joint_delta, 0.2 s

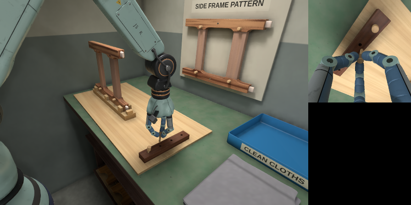R joints 16 20 114 5 35 -108, 410 -122 89, 3 0 -100, 4 100 0, 9, tips 0 -10 146, 11 7 146, -12 7 146. Torso joints 222. Base. Camera 24 -461 467, 64 62 -45, 69 -72 -1

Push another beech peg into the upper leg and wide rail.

R465455553539421464491t500509495i489494494m510495494 B500500500
